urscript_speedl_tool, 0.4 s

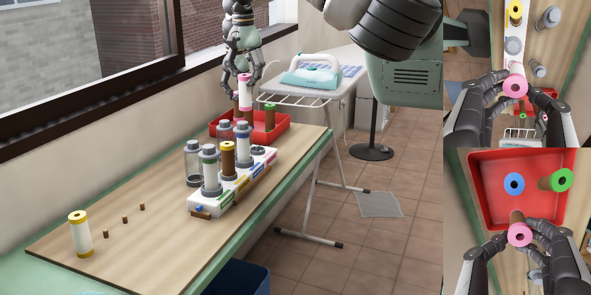R 27 440 1468, 0 100 0, 87 0 -50, 26, tips 0 -19 143, 23 22 146, 0 25 147, -23 3 140. L 48 314 1215, 0 100 0, -87 0 49, 24, tips 0 18 143, 23 -22 147, 0 -23 147, -23 -3 140. Base. Camera 1424, -2 39 92, 100 6 0

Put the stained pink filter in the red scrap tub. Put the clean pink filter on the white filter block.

speedl(in_tool([0.001, 0.000, 0.000, 0.00, 0.00, 0.00]), a=5) # right
rq_move(231) # right
set_thumb([0.000, 0.000, 0.000]) # right
set_index([0.000, 0.000, 0.000]) # right
set_middle([0.000, 0.000, 0.000]) # right
set_ring([0.000, 0.000, 0.000]) # right
speedl(in_tool([-0.086, -0.029, 0.206, 0.00, 0.00, 0.00]), a=5) # left
rq_move(236) # left
set_thumb([0.000, 0.000, 0.000]) # left
set_index([0.000, 0.000, 0.000]) # left
set_middle([0.000, 0.000, 0.000]) # left
set_ring([0.000, 0.000, 0.000]) # left
set_base([0.000, 0.000, 0.000])
